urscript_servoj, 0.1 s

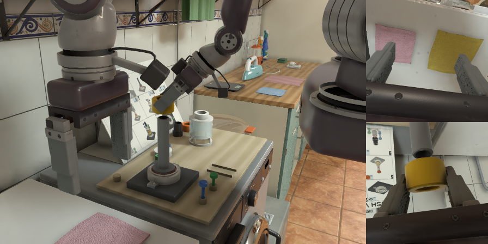R joints -22 27 32 110 0 -34 0, 493 -11 1100, 65 27 -71, -38 92 0, 57. L joints 31 19 23 106 0 31 -31, 364 374 1131, 0 0 -100, 0 100 0, 94. Torso joints 901. Base. Camera 86 666 1339, 43 -83 -35, -89 -46 2
servoj([-0.3882, 0.4649, 0.5627, 1.9279, -0.0060, -0.5954, -0.0012]) # right
rq_move(102) # right
servoj([0.5471, 0.3303, 0.4097, 1.8555, 0.0011, 0.5472, -0.5480]) # left
rq_move(0) # left
set_torso([0.901])
set_base([0.000, 0.000, 0.0000])

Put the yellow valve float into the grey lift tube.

servoj([-0.3882, 0.5011, 0.5759, 1.9041, -0.0056, -0.6217, -0.0017]) # right
rq_move(129) # right
set_base([0.000, 0.000, 0.0001])
